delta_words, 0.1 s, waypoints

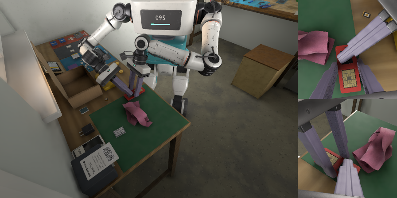R -137 554 543, 68 64 -36, -47 0 -89, 0. L -119 558 559, -28 94 -21, -60 0 80, 47. Base. Camera 584, -5 74 67, 100 7 0

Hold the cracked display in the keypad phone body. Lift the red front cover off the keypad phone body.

R down 2 tipaway 1 open 1 L right 0 tipaway 0 close 8 B500500500
